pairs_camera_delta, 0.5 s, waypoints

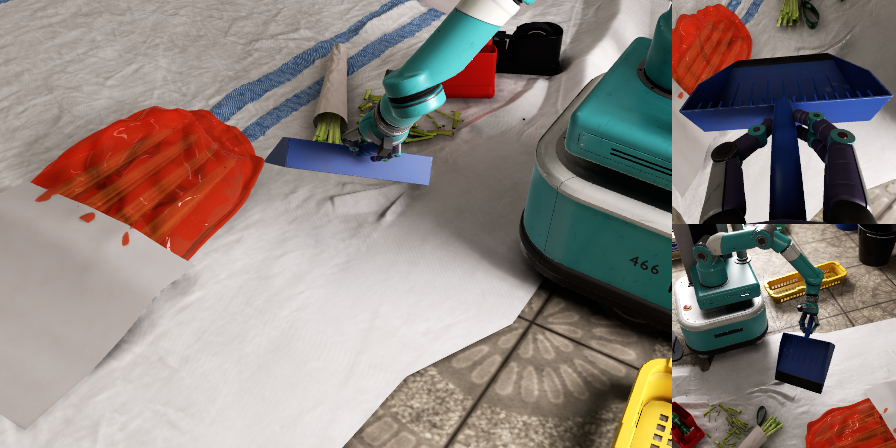R 49 -118 1504, -26 29 92, 96 14 23, 16, tips 0 -15 121, 10 15 123, -10 15 122. Camera 1151, 1 -76 -65

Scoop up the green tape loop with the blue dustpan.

position x=-17 y=-77 z=+54 rotation rx=-4.1 ry=+2.8 rz=+21.2 grip=-15 thumb thumb_x=+0 thumb_y=+28 thumb_z=-17 index index_x=+0 index_y=-23 index_z=-12 middle middle_x=+0 middle_y=-24 middle_z=-11
